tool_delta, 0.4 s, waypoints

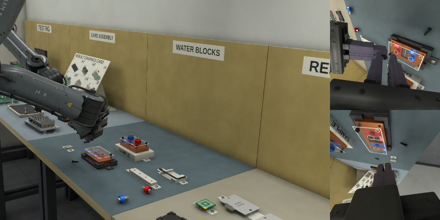R -238 400 1167, -20 70 69, -75 34 -57, 3. L -262 380 1188, 60 72 -36, -29 61 74, 16. Base. Camera 505, 1 25 97, 100 -3 0

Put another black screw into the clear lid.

R501500499500500500497 L501500506500500500484 B500500500
